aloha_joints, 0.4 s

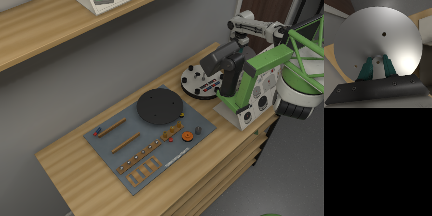R joints 51 87 -112 54 101 -70 -90, 907 -353 79, 0 1 -100, -100 -4 0, 31. Torso joints 502. Base. Camera 49 665 1120, 55 -32 -77, -52 -85 -1
[0.886, 1.515, -1.955, 0.946, 1.762, -1.226, -1.573, 0.33, 0.502, 0.000, 0.000, 0.000]

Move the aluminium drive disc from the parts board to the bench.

[0.882, 1.502, -1.956, 0.937, 1.750, -1.217, -1.573, 0.00, 0.502, 0.000, 0.000, 0.000]
